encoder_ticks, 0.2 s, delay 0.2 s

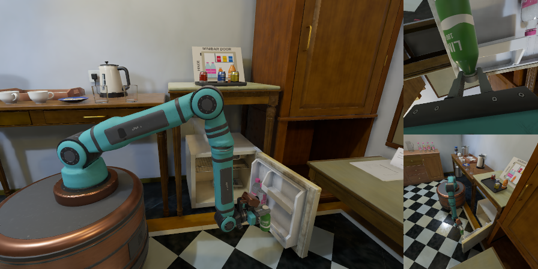R joints 41 64 112 -24 -87 1, 759 -486 313, 96 -29 1, 29 96 -1, 29. Base. Camera 18 -961 967, 56 77 -31, 81 -59 0
2514,2776,3318,1773,1060,2062,29,0,0,2048

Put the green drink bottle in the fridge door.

2514,2789,3307,1779,1053,2062,25,0,0,2048
